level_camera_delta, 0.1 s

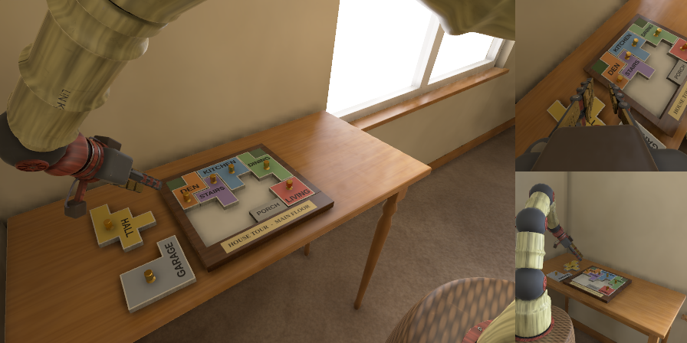R -250 416 510, 17 78 61, 96 0 -27, 31. Camera 526, -1 61 79, 100 2 0

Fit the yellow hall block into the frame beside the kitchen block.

R446504475501477500514
